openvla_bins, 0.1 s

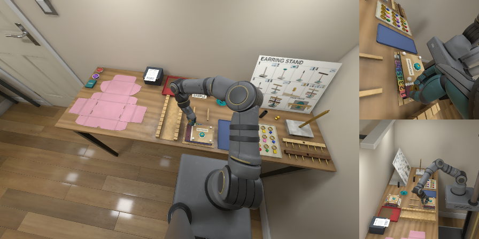R 60 9 740, 0 50 87, 53 73 -42, 14, tips 13 24 104, 17 51 104, 3 49 105. Base. Head 9 60. Camera 708, 0 -50 -86

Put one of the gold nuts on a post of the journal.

128 131 126 129 120 114 1 128 128 128 128 128 128 128 128 128 128 128 128 128 128
